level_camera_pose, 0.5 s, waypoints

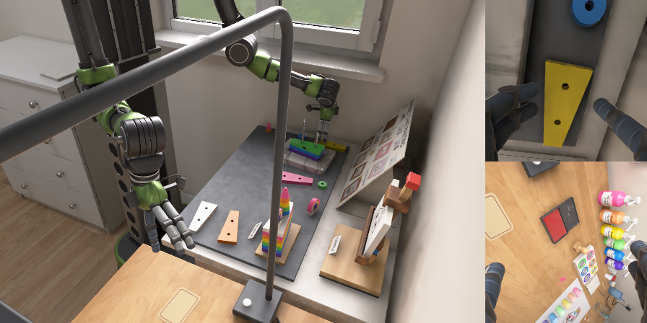R -155 579 494, 35 76 -55, 58 -64 -51, 126, tips 0 -75 146, 12 74 147, -12 74 147. L 336 773 1245, 1 100 1, 37 -2 93, 57, tips 0 38 145, 12 -36 146, -12 -36 147. Base. Camera 835, 0 59 81, 100 0 0
R461645373535576445558436449126t500500500i500500500m500500500 L584693561501600501537498593057t500500500i500500500m500500500 B500500500

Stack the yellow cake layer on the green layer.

L586696560500600498537502593057t500499500m500499500
